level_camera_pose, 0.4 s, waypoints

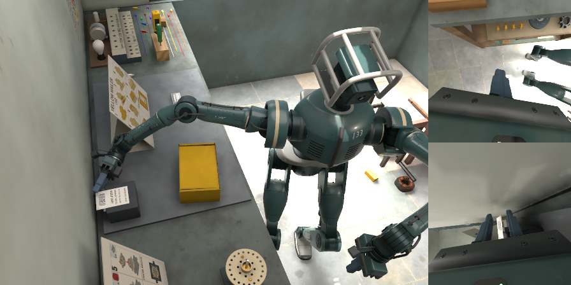R -406 1057 711, -32 20 -92, -14 95 26, 30. L 435 1024 417, -26 97 0, 5 1 100, 0. Base. Camera 1148, 1 74 67, 100 -2 0
R398764428468520408486595526030 L609756354474597500505501600000 B500500500

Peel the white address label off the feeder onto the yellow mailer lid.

R398765425470511405491599515030
